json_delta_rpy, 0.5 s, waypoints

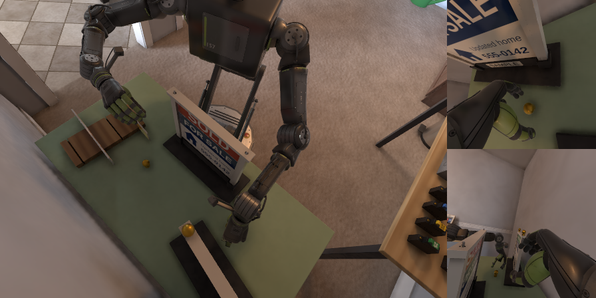R 448 -133 335, 8 81 -58, 58 44 69, 51, tips 15 14 124, 21 80 126, 4 79 125, -13 80 122, -27 82 110. L 608 268 76, -34 -4 -94, -93 -11 34, 76, tips 15 -2 125, 24 -93 126, 6 -92 125, -10 -40 66, -21 -39 59. Base. Camera 756 210 961, -43 -8 -90, -38 92 10

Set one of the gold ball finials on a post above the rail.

{"right": {"position": {"x": 7.8, "y": -29.6, "z": -8.4}, "rotation": {"roll": -1.3, "pitch": -9.2, "yaw": -11.0}, "thumb": {"thumb_x": 0.3, "thumb_y": -0.7, "thumb_z": 0.0}, "index": {"index_x": 0.0, "index_y": 0.1, "index_z": 0.0}, "ring": {"ring_x": 0.0, "ring_y": 0.2, "ring_z": 0.0}, "little": {"little_x": 0.0, "little_y": 0.1, "little_z": 0.0}}, "left": {"position": {"x": 0.2, "y": 0.1, "z": 0.1}, "thumb": {"thumb_x": 0.1, "thumb_y": 0.7, "thumb_z": 0.5}, "index": {"index_x": 0.0, "index_y": -0.2, "index_z": 0.0}, "middle": {"middle_x": 0.0, "middle_y": -0.2, "middle_z": 0.0}, "ring": {"ring_x": -0.1, "ring_y": -0.5, "ring_z": -0.2}, "little": {"little_x": -0.3, "little_y": 0.0, "little_z": -0.7}}, "base": {"forward": -0.2, "left": -0.1, "turn_left": 0.0}}
